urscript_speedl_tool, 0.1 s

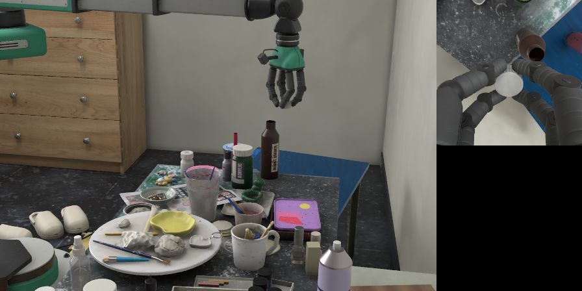R 179 421 1584, 0 100 0, -57 0 82, 5, tips 20 -10 146, 18 11 147, -18 10 146, -18 -11 146. Camera 1247, 0 32 95, 100 0 0

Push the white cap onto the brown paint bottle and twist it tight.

speedl(in_tool([0.035, 0.111, -0.002, 0.00, 0.00, 0.00]), a=5)
rq_move(255)
set_thumb([0.000, 0.020, -0.010])
set_index([0.000, -0.020, -0.011])
set_middle([0.000, -0.019, -0.011])
set_ring([0.000, 0.020, -0.012])
